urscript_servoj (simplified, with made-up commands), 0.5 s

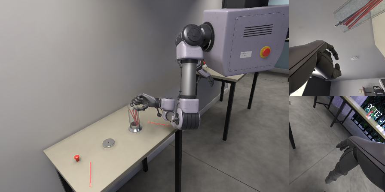R joints 55 -7 25 149 101 -49, 586 -185 133, 6 1 -100, -56 -82 -4, 96, tips 15 -12 123, 26 105 124, 5 106 125, -16 106 122, -40 102 103. L joints -29 10 97 -94 -88 38, 204 488 240, -45 89 1, -85 -43 -32, 3, tips 15 -33 108, 22 -60 110, 5 -43 74, -11 -40 66, -27 -38 59. Torso joints 645. Base. Camera -713 573 763, 88 -16 -45, -21 -97 -8
right: servoj([0.9524, -0.1191, 0.4403, 2.5920, 1.7670, -0.8516])
right: rq_move(0)
right: set_thumb([0.015, -0.012, 0.123])
right: set_index([0.026, 0.105, 0.124])
right: set_middle([0.005, 0.106, 0.125])
right: set_ring([-0.016, 0.106, 0.122])
right: set_little([-0.040, 0.102, 0.103])
left: servoj([-0.5059, 0.1757, 1.6962, -1.6379, -1.5300, 0.6610])
left: rq_move(246)
left: set_thumb([0.015, -0.033, 0.108])
left: set_index([0.022, -0.060, 0.110])
left: set_middle([0.005, -0.043, 0.074])
left: set_ring([-0.011, -0.040, 0.066])
left: set_little([-0.027, -0.038, 0.059])
set_torso([0.645])
set_base([0.000, 0.000, 0.0000])

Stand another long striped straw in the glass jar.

right: servoj([0.9720, -0.1178, 0.4039, 2.5955, 1.7505, -0.8417])
left: servoj([-0.5017, 0.1741, 1.6950, -1.6395, -1.5283, 0.6600])
left: rq_move(247)
set_base([-0.058, 0.014, 0.0014])
